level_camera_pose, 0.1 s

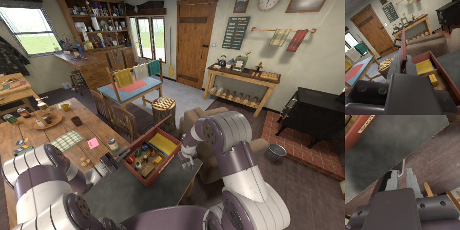R 80 657 341, 0 100 0, 92 0 39, 21. L -253 550 370, 61 0 79, 62 62 -48, 14. Base. Camera 897, 0 63 77, 100 0 0
R520664335500600500592500539021 L437638342561500579562562452014 B500500500

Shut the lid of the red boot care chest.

L440642340562500578557569455014
